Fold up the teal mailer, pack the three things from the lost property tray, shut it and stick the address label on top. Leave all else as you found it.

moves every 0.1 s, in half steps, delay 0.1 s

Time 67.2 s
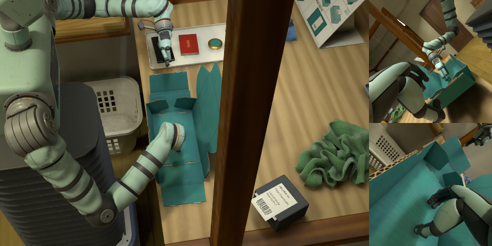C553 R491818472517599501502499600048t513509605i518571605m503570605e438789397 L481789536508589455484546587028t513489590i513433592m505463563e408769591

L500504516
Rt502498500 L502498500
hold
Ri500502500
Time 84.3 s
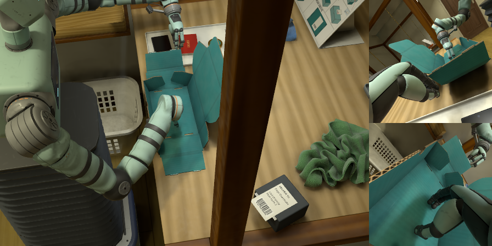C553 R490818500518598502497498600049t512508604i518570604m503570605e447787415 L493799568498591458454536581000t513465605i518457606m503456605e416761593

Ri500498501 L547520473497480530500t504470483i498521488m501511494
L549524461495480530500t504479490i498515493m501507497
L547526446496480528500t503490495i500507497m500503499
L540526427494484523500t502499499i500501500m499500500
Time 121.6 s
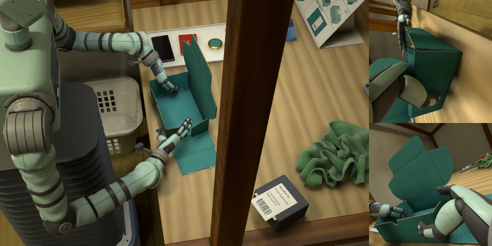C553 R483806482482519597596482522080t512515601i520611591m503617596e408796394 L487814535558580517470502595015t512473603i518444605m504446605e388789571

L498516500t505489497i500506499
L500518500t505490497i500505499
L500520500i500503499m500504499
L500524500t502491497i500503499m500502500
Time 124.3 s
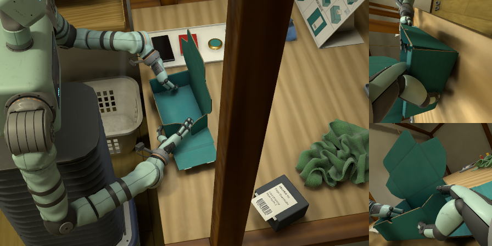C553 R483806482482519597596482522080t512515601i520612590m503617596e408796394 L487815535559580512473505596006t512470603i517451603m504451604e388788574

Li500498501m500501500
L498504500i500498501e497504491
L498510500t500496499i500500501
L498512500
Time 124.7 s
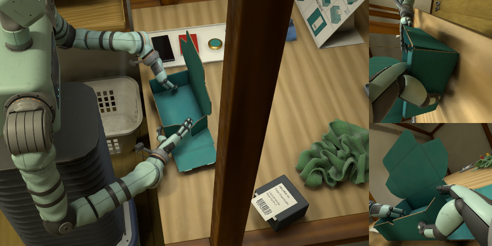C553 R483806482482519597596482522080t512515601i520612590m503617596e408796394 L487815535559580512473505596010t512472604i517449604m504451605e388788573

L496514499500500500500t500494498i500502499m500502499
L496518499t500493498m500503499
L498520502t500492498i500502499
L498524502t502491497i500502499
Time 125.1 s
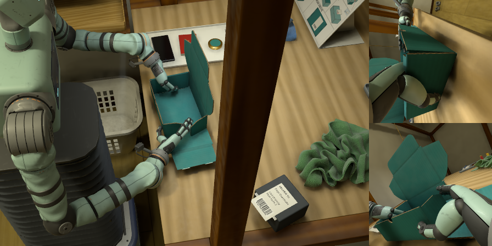C553 R483806482482519597596482522080t512515601i520612590m503617596e408796395 L487817535558581512472506596008t511472604i517451604m504452604e388789573

R500498500 L498528500t503490497i500503499
Lt504489497m500503499
hold
L500526502t504489497
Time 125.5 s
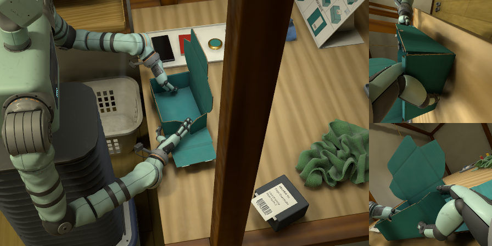C553 R482806481482518597596482522080t512515601i520613590m503617596e408796395 L486817535557582512472506596007t510472604i517451603m504452604e389788573

hold
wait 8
L500514500505498493500
L500502500511494496500
L500490498513492496500
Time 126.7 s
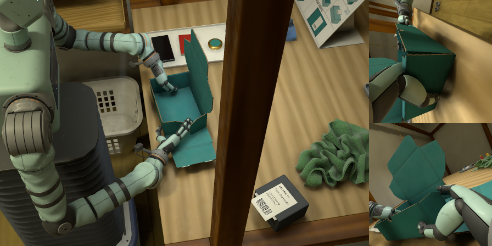C553 R482806481482518597596482522080t512515601i520613590m503617596e408796394 L486817535556582513471504596007t510471604i517451604m504452605e389789573

L500480498511492496500
L498480498t502490497i500503499m500504498
Lt501494498i500501500m500503499
L498496500
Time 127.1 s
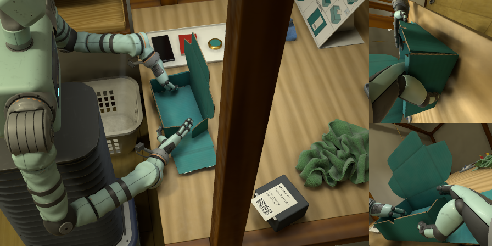C553 R483806482482519597596482522080t512515601i520613590m503617596e408796394 L487815535555580522467497594006t511470604i517452603m504451605e389790570

hold
L500504500
L498510498
L498512498e496506489
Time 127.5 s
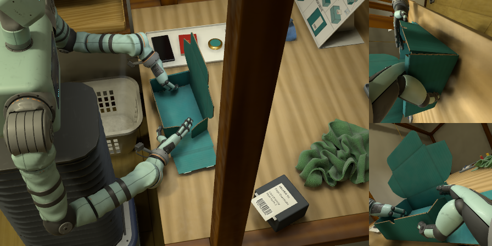C553 R483806482482519597596482522080t512515601i520613590m503617596e408796394 L487815535556580522466498594006t511470604i517451604m503451605e389790570

L498512500
L496514499t501493498m500504499
L496518499t502491498i500502500
L498522502t502490497i500503499m500504498
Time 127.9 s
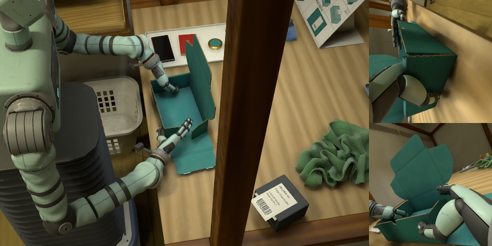C553 R483806481482519597596482522080t512515601i520613590m503617596e408796394 L487817535555581522466498594006t510471604i517452604m503452605e389791569

L498526502t504489497
hold
hold
hold
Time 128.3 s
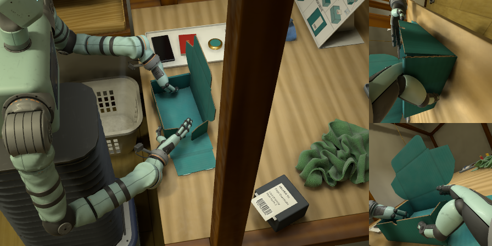C553 R482806481482518597596482522080t512515601i520613590m503617596e408796395 L487818534554581522466498594005t509471604i517453603m503452605e389791569

hold
hold
R503482482t500490504i497472515m500467509 L497518504501502494500t505484494i500505498m500505498
R504466460t500489504i497466515m500461509 L499512504499504494500t505483494i500506498
R509472445i498470511m500466506 L500506502497506493500t505483494
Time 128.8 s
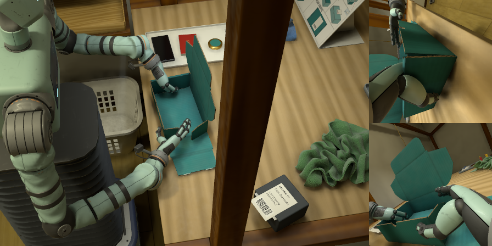C553 R483803478482519597596482521078t513510604i519600599m503601603e408796393 L487818534554581521466498594005t509470604i517453603m503452605e389791569

R511484439 L500502502
R512490437t500497500i500496500 L500502500
R513494441t500498499i500496500m500495500 L500502500499502494500
R509500465498502502500t500500499 L498502502499504494500
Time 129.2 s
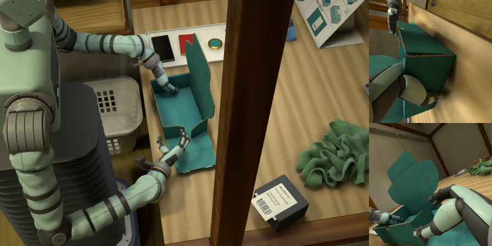C553 R485800465482519597596482522062t512504605i518578605m503578605e408793384 L487817534555581519468499595005t510470604i517453604m503452605e389790570

R505506493495504505500t501500500m500499500 L493502505501506496500
R503508505493506505500t501508500i500493500m500497500 L491502507501506496500
R501508506491506505500t500501500i500499500m500499500 L489502506501506496500
R501508506491504505500m500499500 L487502506501508496500
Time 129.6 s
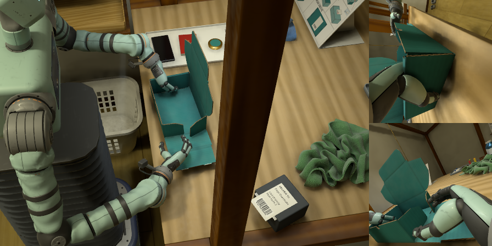C553 R487802462484522596597486519054t513506605i518572605m503574605e408791381 L486817535557581517472500596005t510469604i517452604m503452605e388789572

R501508506491504505500i500503500 L485502506501508496500
R501508506491504505500 L487504506500508498500
R501510506491504505500 L487504506500508498500
R503510505491504505500 L489504506500508498500
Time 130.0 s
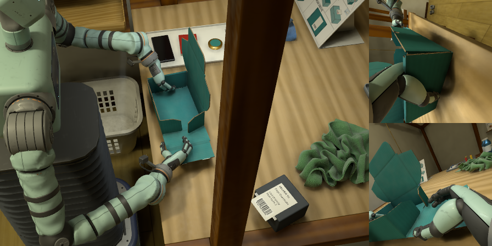C553 R488805464486528595598491517056t513505604i518574605m503574605e410789378 L484817536558581514477500597005t511469604i517452604m503452605e387787575

R503508505491504505500 L491504505t502484494i500508497m501506497
R501508506493504505500
R501508506493504503500m500501500 L493504503500502498500
hold
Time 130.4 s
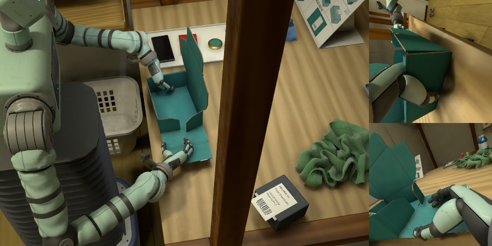C553 R489807465488532594599496514056t513505604i518574605m503574605e413787376 L483817536558581513479500598005t511469604i517452604m503452605e387786577

R500498502 L495504503
hold
hold
Rm500501500
Lt501484494
R498498502
Rm500501500
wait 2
L495504503502504498500
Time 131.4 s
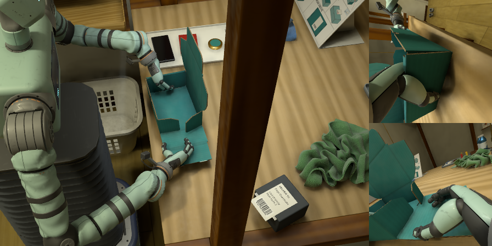C553 R489808465489534593599496514057t513505604i518574605m504574605e414787376 L483817536558581513479500598005t511469604i517452604m503452605e387786577

L495504503506508499500
Rm499501500 L495504503508508499500
L495504505508508499500t500485494i500509497m500505498
L495504505506508499500e502500500
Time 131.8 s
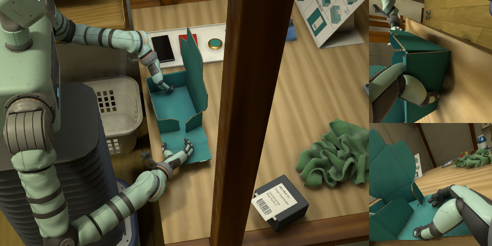C553 R489808465489534593599496514057t513505604i518574605m503575605e414787376 L483817536558580514482495598005t511469604i517451604m503453605e388785578

Rm500499500 L497504506506508501500
L497504506508506501500
L497504506510506500500
L497504506508508499500
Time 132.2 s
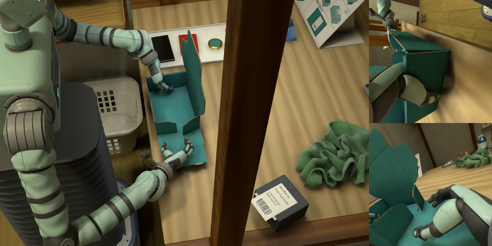C553 R489808465489534593599496514057t513505604i518574605m503574605e414787376 L483817537558580516487489599005t511470604i517452604m503453605e390785579

L497504506506508501500
Lt499484494i500508497
L498504502502502498500
R498498502
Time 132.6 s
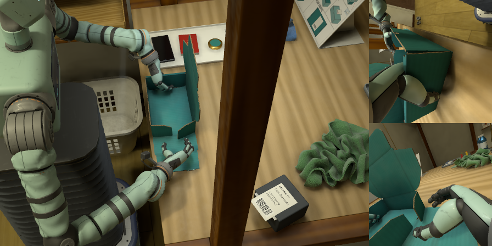C553 R489808465489534593599496514057t513505604i518574605m503574605e414787376 L483817537558580517490486598005t511470604i518453604m503453605e391784579

hold
hold
hold
R494502525500502500500
R491508547
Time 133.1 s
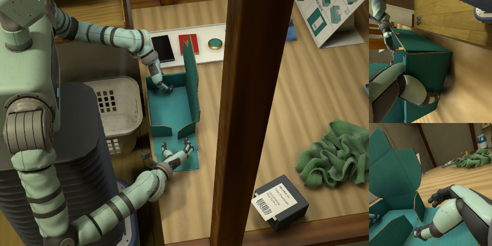C553 R489809467489534594599496513057t513505604i518574605m503574605e414788377 L483817537558580517490486598005t510470604i518453604m503453605e391784579

R489508557
R489506557
R489504557498502500500 Lt498484493
R490500553
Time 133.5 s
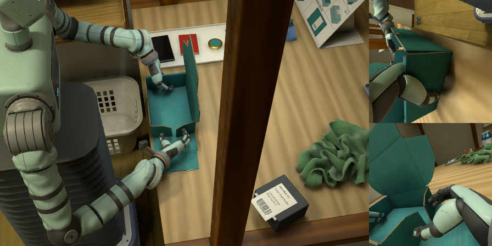C553 R487811479490534594599496512057t512505604i518574605m503574605e413794388 L483817537558580517490486598005t510470604i518453604m503453605e391784579

R493496533
hold
hold
hold
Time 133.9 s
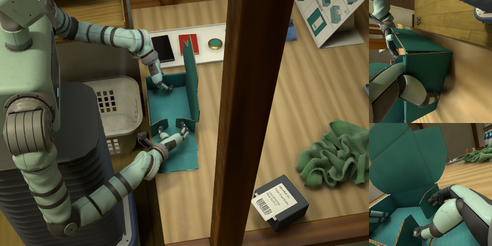C553 R486810484490534593599496512057t512505604i518574605m503574605e412795392 L483817537558580517490486599005t510470604i518453604m503453605e391784579

hold
L498498500500500500500
Rt501499500
hold
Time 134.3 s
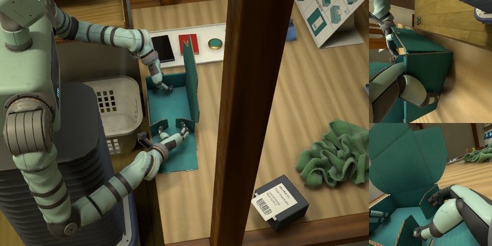C553 R486810484490534593599496512057t512505604i518574605m503574605e412795392 L483817537557580517490486598005t510470604i518453604m503453605e391784580

R498498500
L498496500500500500500
hold
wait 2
R499496494 L498498498t498485495
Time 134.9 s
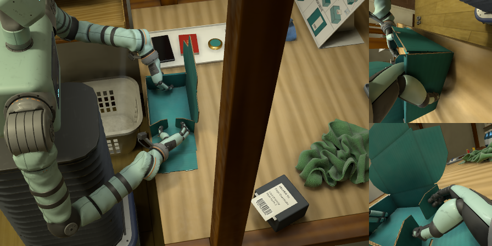C553 R486811484490534593599496512057t513504604i518574605m503574605e412795392 L483817537557580517489486599005t510470604i518453604m503453605e391784580

R504492460498496498500 Lt499493498i500503499m500502499
R507488428495492493500 Lt501500500i500499500m500499500
R508488432492486487500e543452416 Lt500501500
R507488455489478480500e544458440 Lt500502500i500498500m500498500
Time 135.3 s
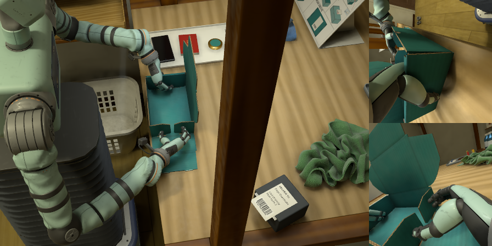C553 R487810476488536592599494515057t513504604i518574605m503574605e415791383 L483817537557580517490487599006t510471604i518452604m503452605e391784580

R505490470486476476500 Li500498500m500498500
R503488478486476476500 L498494502t499503499i500496500m500497500
R501488480485474477500 L498480502502502498500t501510500i500488501m500489500
R501490482485474477500 L498462502500502498500t502517500i500481501m500484500
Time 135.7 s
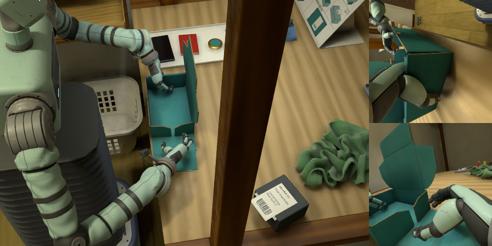C553 R488808468480548586593480532057t513504604i518574605m503574605e422784373 L483817537557580517490486599011t510473604i518449604m503450605e391784580

R500490484486476476500 L494448501493494505500t502517500i500482501m500483500
R500490484486476476500 L490442498486486514500t502511500i500490500
R500490486485476477500 L490438498481484517500i500497500
R502490486485476477500 L492440499481486517500e521478519
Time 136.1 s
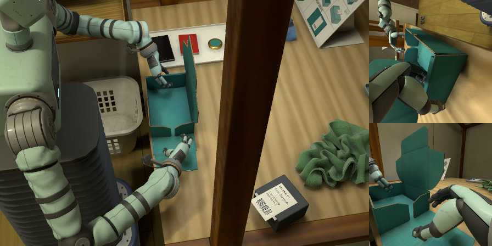C553 R488807463475563574578468554057t513504604i518574605m503574605e427780371 L481805537551585515484492598047t512491604i518430605m503432605e394779585

R500490486485476477500 L497450491483492522500
R500490488485476477500 L505464481484498528500
R500492488485476477500 L513478457485498530500
R500492486485476477500 L518496436487494530500
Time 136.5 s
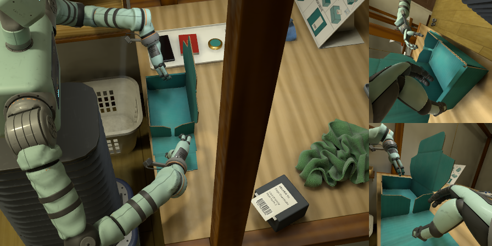C553 R489806460475575561561463571057t513504604i518574605m503574605e432777370 L481797534534594506479501598048t513492604i518430605m503431605e405774588

R500490486486476476500 L518530434492492525500
R498490488486476476500 L514562446495494517500e528534450
R496490489485476477500 L510582463497498508500e502546448
R498490490485476477500 L505588479e487542455
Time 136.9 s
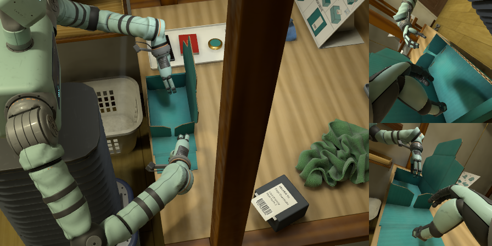C553 R489805457478584550542462582057t513504604i518574605m503574605e435774368 L484804522518598502475502597048t513492604i518430605m503431605e413777581

R498492488483476477500 L501564492e486528472
R498492490483476477500 L498532500
R498492490485476477500 L498518500
R498490488486476476500 L498516500
